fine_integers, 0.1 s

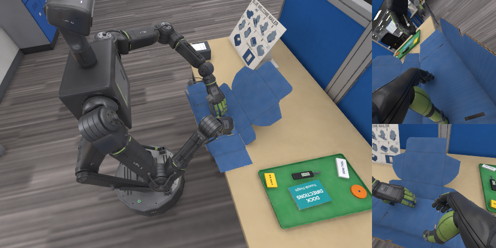R 462 -126 917, -16 57 -80, 98 1 -19, 60, tips 15 10 125, 21 85 125, 4 85 125, -12 85 122, -27 84 111. L 503 57 794, 8 -1 -100, -21 98 -3, 96, tips 16 11 123, 21 -102 125, 3 -104 125, -13 -104 122, -28 -101 104. Base. Camera 271 -638 1664, 5 58 -81, 98 -19 -7
46152,-12612,91718,-18473,-17578,-3877,6017,1520,958,12463,2120,8464,12535,397,8485,12535,-1241,8499,12172,-2697,8353,11074,50309,5693,79436,-3310,30470,-277,9600,1553,1102,12339,2080,-10194,12535,297,-10383,12457,-1262,-10405,12196,-2763,-10112,10404,0,0,0

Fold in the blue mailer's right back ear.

47958,-14237,91664,-17336,-16763,-3679,6000,1495,980,12461,2119,8444,12540,399,8497,12538,-1246,8453,12176,-2791,8691,10964,49933,6010,78094,-3204,30601,-37,9563,1457,858,12422,2087,-10225,12590,396,-10277,12565,-1256,-10426,12191,-2784,-10287,10366,15,1,1
